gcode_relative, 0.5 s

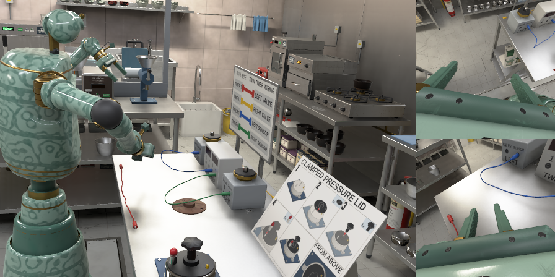R 409 -122 101, 42 75 -52, 87 -48 0, 34. L 344 478 319, 69 -26 -68, -46 -88 -14, 110. Base. Camera 171 -1813 708, 27 92 -29, 96 -26 7

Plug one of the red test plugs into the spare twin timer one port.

T1 G91 G1 X-70.2 Y36.4 Z-10.7 A-2.5 B0.7 C20.3 S33.7
